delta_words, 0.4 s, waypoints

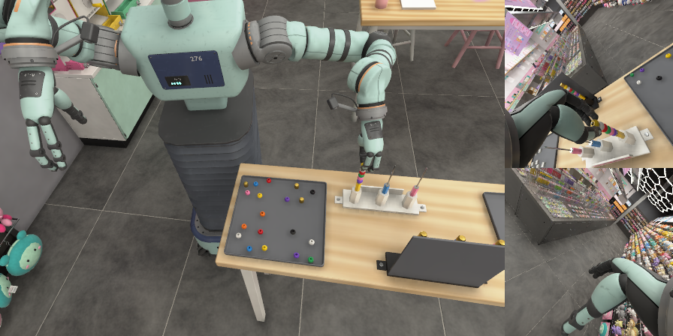R -323 341 348, 0 100 0, -3 0 -100, 81, tips 13 -10 103, 18 89 104, 3 90 105. L 218 618 485, 0 100 0, -15 0 99, 9, tips 12 -27 105, 20 -49 106, 5 -49 105. Base. Camera 1592, -7 78 62, 100 9 0

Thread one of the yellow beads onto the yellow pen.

R right 0 L down 2 open 6t500503500i500496500m500497500
